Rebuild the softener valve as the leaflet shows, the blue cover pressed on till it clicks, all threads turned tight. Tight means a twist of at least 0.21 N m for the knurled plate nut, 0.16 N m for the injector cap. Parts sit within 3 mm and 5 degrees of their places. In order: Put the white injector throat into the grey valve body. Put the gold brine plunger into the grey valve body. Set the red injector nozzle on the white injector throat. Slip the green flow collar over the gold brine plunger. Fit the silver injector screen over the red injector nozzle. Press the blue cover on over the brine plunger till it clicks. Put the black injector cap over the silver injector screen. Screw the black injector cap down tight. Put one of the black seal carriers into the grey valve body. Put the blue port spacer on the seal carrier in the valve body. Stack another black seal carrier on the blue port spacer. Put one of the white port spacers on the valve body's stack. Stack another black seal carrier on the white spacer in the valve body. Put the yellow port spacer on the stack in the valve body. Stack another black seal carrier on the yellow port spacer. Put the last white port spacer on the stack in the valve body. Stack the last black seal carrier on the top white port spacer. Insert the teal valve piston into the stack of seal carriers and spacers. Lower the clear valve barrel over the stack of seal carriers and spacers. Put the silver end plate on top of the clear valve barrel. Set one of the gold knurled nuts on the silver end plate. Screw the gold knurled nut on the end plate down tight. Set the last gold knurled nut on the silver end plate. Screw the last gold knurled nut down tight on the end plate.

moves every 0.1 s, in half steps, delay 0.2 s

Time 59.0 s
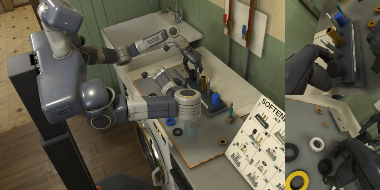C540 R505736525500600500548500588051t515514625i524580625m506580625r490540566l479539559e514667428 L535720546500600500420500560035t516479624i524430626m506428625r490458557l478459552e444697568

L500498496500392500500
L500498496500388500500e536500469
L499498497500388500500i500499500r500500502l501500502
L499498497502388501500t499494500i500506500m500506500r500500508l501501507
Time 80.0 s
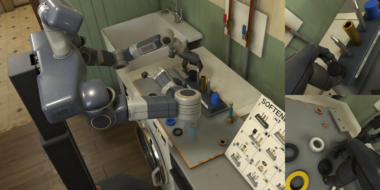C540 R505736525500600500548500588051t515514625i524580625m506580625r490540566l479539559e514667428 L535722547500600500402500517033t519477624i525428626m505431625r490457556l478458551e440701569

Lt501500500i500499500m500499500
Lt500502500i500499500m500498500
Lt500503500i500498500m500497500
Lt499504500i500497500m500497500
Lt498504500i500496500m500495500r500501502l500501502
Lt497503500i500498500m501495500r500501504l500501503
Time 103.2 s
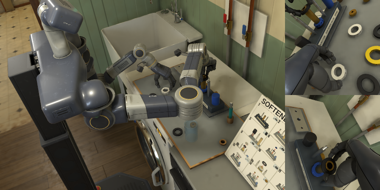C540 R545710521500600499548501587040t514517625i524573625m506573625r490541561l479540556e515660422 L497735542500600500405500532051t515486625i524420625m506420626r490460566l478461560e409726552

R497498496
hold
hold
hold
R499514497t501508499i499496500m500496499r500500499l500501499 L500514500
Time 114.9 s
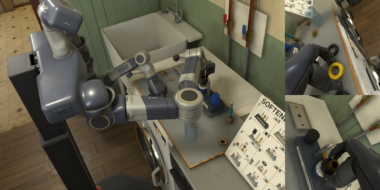C540 R545716521505600498548499588039t515517625i524571626m507572625r490541561l478540555e515663422 L486740518500600500448500585045t515483625i523423626m506423625r490460566l479461559e409726550

Rt500497500i500502500m500502500 Li500506500m500500499
R498494499t500496500i500504500m500504500 Lt500496499i500502499m500502499
R498472499i500504500m500504500 Lt500490499i500504499m500504499r500500498l500500499
R497446496t500499500i500506500m500505500r500500502l500500501 L500498500t501489499m500505499r500500497l501500497
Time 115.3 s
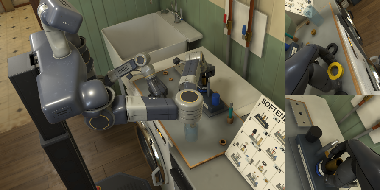C540 R545719521505600499548499588042t515515625i524572626m507573625r490541561l478540556e515664422 L486741517500600500448500585042t515483624i524427626m506426626r490460566l479461559e409727549

R496418491t500502500l501499503 L506478501i500505499
R493406478t500501500m500503500e500452482 L520456501500498500500r500500497l501499497e518492518
R487430446r500500502e497462449 L544442502500486500500t500492499i499505499r500500497l501499498e558466545
R481466411501500503500l500500501e491486417 L567436501500474500500l500499498e574456556
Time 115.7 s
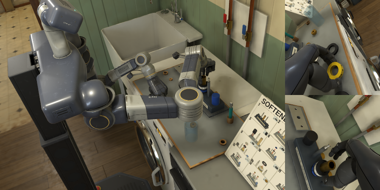C540 R545708521505600499548499588050t515513625i524578626m507578625r490541563l478540557e515659421 L487739518500600500448500585040t515481624i524427626m506426625r490460563l479461557e410726551

R478494394502500505500l500500501e482506396 L580436501500470500500r500500497l500500498
R480510391502500505500r500499501e474516397 L585438501501470498500
R478526394501500507500e470526401 L587440502501468498500r500499497l500499498
R478538403e463534411 L586440504501468498500
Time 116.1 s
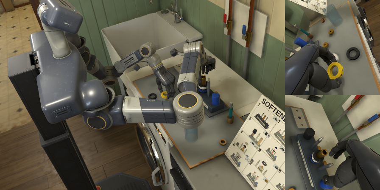C540 R542699505504600499548499588051t515513625i524579626m507580625r490541565l479539559e513654405 L500726519500600500435500576040t515481624i524427625m506426625r490460560l479460554e425717560

R482564430e468544436 L585440506500470500500
R490586459499500502500e479546467 L587440506500470500500t501491499r500499498l500499499
R495584484 L587442506501470498500
R497562496 L585442506499470497500
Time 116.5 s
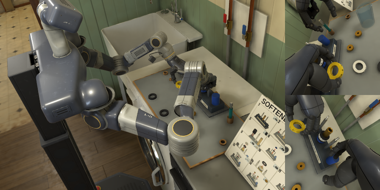C540 R538708485501600500548499588051t515513625i524579626m507580625r491540566l479539559e505661386 L519713519499600500419499559040t515481624i524427625m506426625r490459558l479459552e442705563

R497532501 L579456505499470497500r499499499l500500499
L567478505501472498500
L543508504501482498500
L521532504
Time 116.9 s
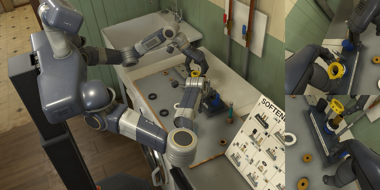C540 R537722482500600500548500588051t515513625i524579626m507580625r491540566l479539559e504669384 L538702520499600499408500539039t515481624i524427625m506426625r490458556l478458551e456692559

L505528503
hold
hold
hold
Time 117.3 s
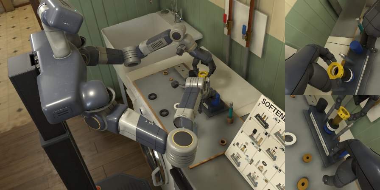C540 R537722482500600500548500588051t515513625i524579626m507580625r491540566l479539559e504669384 L545706521500600500405500532039t515481624i524427625m506426625r490458556l478458551e458692557

hold
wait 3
L498502499501500498500
L498504499503500499500
L498506499
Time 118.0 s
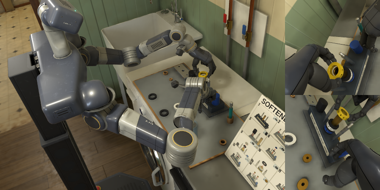C540 R537722482500600500548500588051t515513625i524579626m507580625r491540566l479539559e504669384 L545706521500600500405500532039t515481624i524427625m506426625r490458556l478458551e458692557

L497508501
L497512501
L497512501
L497508501
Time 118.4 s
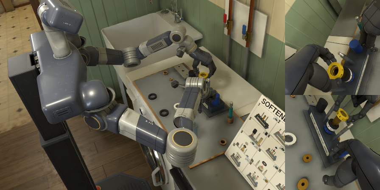C540 R537722482500600500548500588051t515513625i524579626m507580625r491540566l479539559e504669384 L545707521500600501405500532039t515481624i524427625m506426625r490458556l478458551e458692557

hold
hold
hold
L497514501
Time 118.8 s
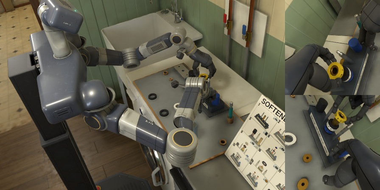C540 R537722482500600500548500588051t515513625i524579626m507580625r491540566l479539559e504669384 L545709521500600501405500532039t515481624i524427625m506426625r490458556l478458551e457694556

L497528501
L497534501
L497530501t500494499i500503499m500504499e492510503
L497518501t500498500i500501500m500501500
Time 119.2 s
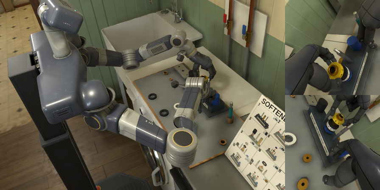C540 R537722482500600500548500588051t515513625i524579626m507580625r491540566l479539559e504669384 L545712521500600501405500532039t515481624i524427625m506426625r490458556l478458551e456695556

R497498501 Lt500501500i500499500m500499500
L496500498t500502500i500498500m500498500
L496494498t500503500i500497500m500496500
L498474499t500503500i500496500m500496500
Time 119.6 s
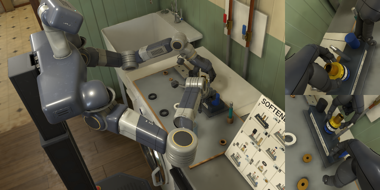C540 R537722482500600500548500588051t515513625i524579626m507580625r491540566l479539559e504669384 L545717521500600501405500532042t515482625i524426625m506425625r490458556l478458551e455697557

L497448501i500496500r500501502l500501501
L487426503m500499500r500501504l500501504
R495500502 L475420505500502500500t500501500i500498500m500499500r500502508l501502506
R484504514 L448454509500514500500r500501506l501500504
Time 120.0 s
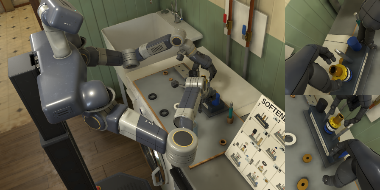C540 R537722482500600500548500588051t515513625i524579626m507580625r491540566l479539559e504669384 L545710521500600501405500532049t515485625i524422625m506421625r490458557l478459551e456694557

R469512529 L423500514500526500500r500500504l500500503
R453520543e516506531 L409534520499530502500r500500502l500500502e436550532
R442524556e519510541 L405548523499530502500r500500502
R437526562e521518551 L404554520499530502500r500500502
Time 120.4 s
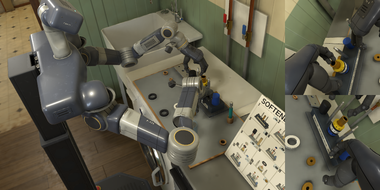C540 R533724486500600500548500588051t515513625i524579626m507580625r491540566l479539559e505670386 L533703523501600501410500544050t515486625i524421625m506421625r490459563l478460557e453694561

R435528561e520524558 L403554518499530502500l501500501
R437528557e516526560 L405554518499528502500
R440528555e513528558 L405554518499528502500
R453528543e507526547 L406554517499530502500l500501501
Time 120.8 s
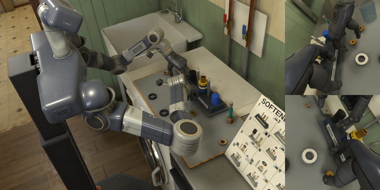C540 R520730500500600500548500588051t515513625i524579626m507580625r491540566l479539559e509673396 L513714527501600501422500562051t515486625i524421625m506421625r490459566l478460558e437707565

R470524527e502522530 L406554517499530502500
R486514511e500512513 L406554517500530500500
Re500502504 L409554514499530502500
L429548511501522503500
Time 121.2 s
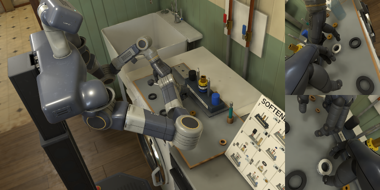C540 R511735508500600500548500588051t515513625i524579626m507580625r491540566l479539559e511678406 L493726532501600500437500577051t515486625i524421625m506420625r490459566l478461559e419718562

L453538507501512503500
L476522503499506502500
L491508500
hold
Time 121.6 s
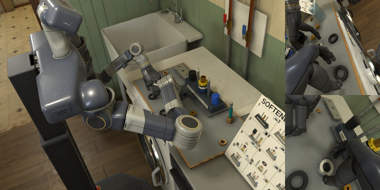C540 R511736508500600500548500588051t515513625i524579626m507580625r491540566l479539559e510679407 L479735534500600500448500585051t515486625i524421625m506420625r490459566l478461559e406725553

R498498499
R500498496 L498502499
R506494480 L499514502
R511492461 L501524503
R515498454 L500524500
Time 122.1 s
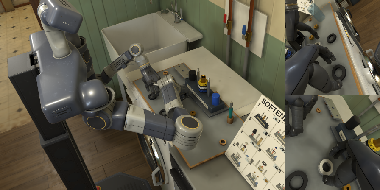C540 R511736508500600500548500588051t515513625i524579626m507580625r491540566l479539559e510679406 L479736534500600500448500586051t515486625i524421625m506420625r490459566l478461559e405726552

R513504457 L498518499501500498500t500496500i500504500m500504500
R506504476 L498510499t500495500i500505500m500505500
Lt500495500i500505500m500505500
Lt500495500i500505500m500505500
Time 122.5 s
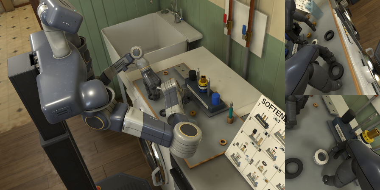C540 R514735499500600500548500588051t515513625i524579626m507580625r491540566l479539559e508678397 L479741534500600500448500586049t515485625i524421625m506421625r490459566l478461559e403727549

L500504500t500495500i500505500m500505500
Lt500495500i500505500m500505500
Lt500499500i500502500m500499500
Lt500495499m500501499r500500499l501500499
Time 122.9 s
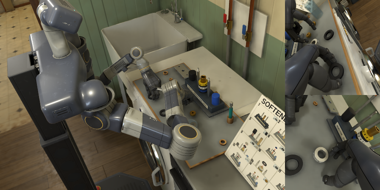C540 R515736498500600500548500588051t515513625i524579626m507580625r491540566l479539559e508678397 L479741535500600500448500585042t515484625i524428625m506427625r490459566l478461559e403727549

L498506499r500500498l501499498
Lt500494499m500503499r500500497
L500504500m500502500r500500497l500499498
L511490497500498500500
L526472493500494500500
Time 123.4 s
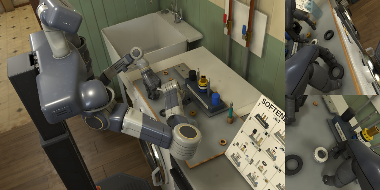C540 R515736498500600500548500588051t515513625i524579626m507580625r491540566l479539559e508678397 L479741534500600500448500585041t515485624i524429625m506428625r490459564l479460557e403727549

L548454489500486500500i499502500r500499499l500500499
L568444486500476500500
L577442481500474500500
R499498497 L580444480501474498500
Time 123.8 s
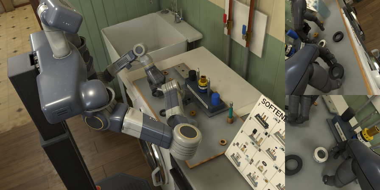C540 R515736498500600500548500588051t515513625i524579626m507580625r491540566l479539559e508678397 L487734533500600500442500581041t516484624i524428626m506428625r490459562l478460556e409724555

L582444481501474498500
L581444483499474497500
L579446482499474497500e575450516
L579446482500474500500
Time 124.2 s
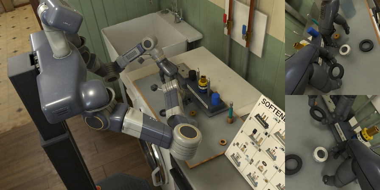C540 R515736498500600500548500588051t515513625i524579626m507580625r491540566l479539559e508678396 L505722529499600500427499568041t515484624i524428626m506428625r490459562l478460556e425715562

L579446482500474500500
L579444482501474498500
L579446482501476498500
L579448482501476498500
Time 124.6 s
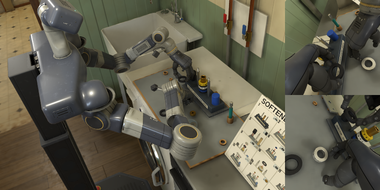C540 R515735498500600500548500588051t515513625i524579626m507580625r491540566l479539559e508678396 L523711525499600500415499553041t515484624i524428626m506428625r490459562l478460556e442704564

L574464482501474498500
L565484487499476497500
L542512492499486497500
L517530498
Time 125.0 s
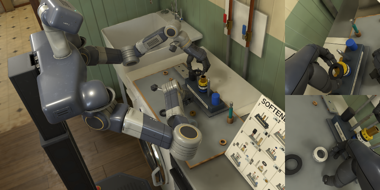C540 R515736498500600500548500588051t515513625i524579626m507580625r491540566l479539559e508678396 L541701521499600500407499536041t515484624i524428626m506428625r490459562l478460556e456692560

L503526499
hold
hold
hold
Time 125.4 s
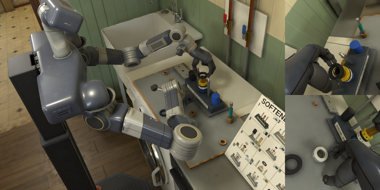C540 R515735498500600500548500588051t515513625i524579626m507580625r491540566l479539559e508678396 L545706521500600500405500532041t515484624i524428626m506428625r490459562l478460556e458692557

L500500500
L503502499
L503506499
L498508499
L496512500
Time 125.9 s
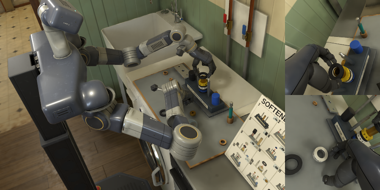C540 R515736498500600500548500588051t515513625i524579626m507580625r491540566l479539559e508678396 L546706521500600500405500532041t515484624i524428626m506428625r490459562l478460556e458692556

L497512501e495502504
hold
hold
hold
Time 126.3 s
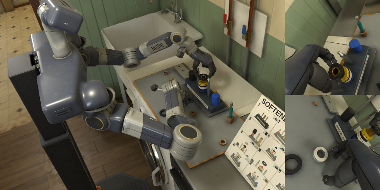C540 R515735498500600500548500588051t515513625i524579626m507580625r491540566l479539559e508678396 L546709521500600500405500532041t515484624i524428626m506428625r490459562l478460556e457693557

R490496520e509496522 L496508498
R482494540e515498541 L496516498
R481498546e514504548 L497520501
R483504538e509508539 L499518502t500496500
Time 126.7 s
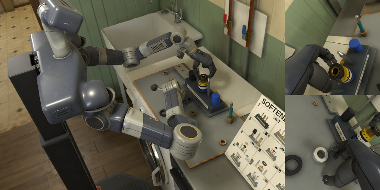C540 R514735499500600500548500588051t515513625i524579626m507580625r491540566l479539559e508678398 L546710520500600500405500532041t515484624i524428626m506428625r490459562l478460556e457693557

R489504521 L497512501t500499500i500501500m500501500
Lt500501500i500499500m500499500
Lt500502500i500498500m500498500
R498498499 L498496499t500503500i500496500m500496500
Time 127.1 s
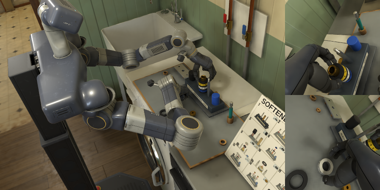C540 R511736507500600500548500588051t515513625i524579626m507580625r491540566l479539559e510679406 L546714521500600500405500532041t515484624i524428626m506428625r490459562l478460556e456695557

L498478499t500504500i500496500m500496500
R497500501 L494458499t500501500i500494500m500495500r500500502l500500501
L478450500500508500500t500499500r500501503l500500502
L458454503500516500500t500499500m500497500r500501503
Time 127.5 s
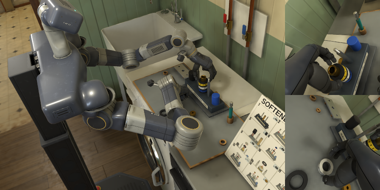C540 R511736507500600500548500588051t515513625i524579626m507580625r491540566l479539559e510679406 L546712521500600500405500532048t515487624i524425626m506424626r490459562l478460556e456694557

L434472506500524500500r500500502l500500502
L418488507500530500500r500500502
L411496506500532500500l501500501
L411496506499532502500e458522525
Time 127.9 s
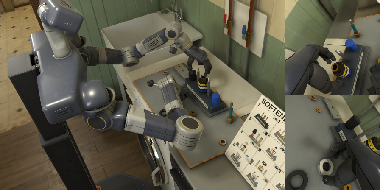C540 R511736507500600500548500588051t515513625i524579626m507580625r491540566l479539559e510679406 L537703521501600500409501542051t515487624i524420626m506420626r490460565l478460558e455694560

L411496506501534503500l501501501
L411496506501534503500
L411496506499532502500
L416498506499532502500
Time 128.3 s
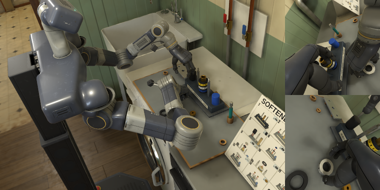C540 R511736508500600500548500588051t515513625i524579626m507580625r491540566l479539559e510679406 L519702523501600500422500563052t515487624i524420626m506420626r490460566l479460559e445699565

R498498499 L433506504499526502500
L456512502500516500500
L477508501502508501500
hold
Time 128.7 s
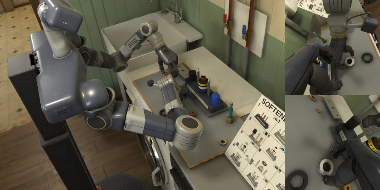C540 R511736508500600500548500588051t515513625i524579626m507580625r491540566l479539559e510679406 L502703524501600500438501579052t515487624i524420626m506420626r490460566l479461560e437704567

L498500499499500502500
hold
R498500499 L497498501500498500500
R498512499 L491494513500488500500
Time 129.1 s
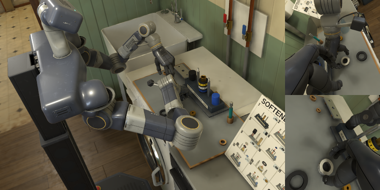C540 R511736508500600500548500588051t515513625i524579626m507580625r491540566l479539559e510679406 L499704524500600500441500581052t515487624i524420626m506420626r490460566l479461560e435706567

R498524499t500505500i500495500m500495500 L484490530500476500500
R498526499i500494500 L482488540500470500500e474502516
R498520499t500505500i500494500m500495500 L480486544500466500500e468494526
Rt500505500i500493500m500495500 L480484544500466500500e465490529
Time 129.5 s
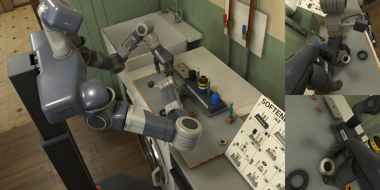C540 R511738508500600500548500588051t515513625i524579626m507580625r491540566l479539559e510681406 L498703526500600500436500577052t515487624i524420626m506420626r490460566l479461560e433706568

Rt500500499i500498500m500495500 L480486544500466500500e468492522
Rm500494499 L481486542500466500500e474496516
Rt501506499i499496499m500499499 L481486542500466500500e472492519
Rt501512499i499494499m500499499r500501498l500500498 L480486544502466501500e467484526
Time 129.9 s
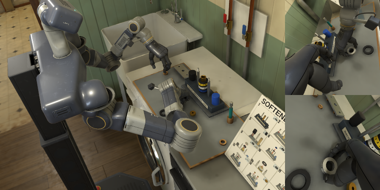C540 R511741508500600500548500588040t515517625i524573626m507573626r491540566l479539559e509682406 L494700537500600500417500556052t515487624i524420626m506420626r490460566l479461560e426705573

R496496498t501513499m500499499r500500497l501500497 L480486544502466501500e468484522
R496478498t500511499i499494499m499497499 L481484542500466500500e468482522
R498454499t500509499m499496499r499500497l501501497 L481486542500466500500e467480526
R500426500r499500497 L481486542500466500500e469482520
